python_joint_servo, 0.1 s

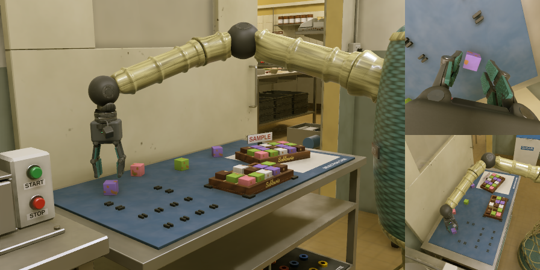R joints 110 28 57 77 -67 -72 -58, 899 -175 81, 0 0 -100, 99 13 0, 52. Torso joints 578. Camera 444 1023 427, 14 -97 -19, -99 -14 -2
arm.servo_j([1.914, 0.494, 0.988, 1.337, -1.166, -1.262, -1.009])
arm.gripper.move(0.052)
torso.move(0.578)

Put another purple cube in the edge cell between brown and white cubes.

arm.servo_j([1.911, 0.493, 0.986, 1.339, -1.167, -1.257, -1.007])
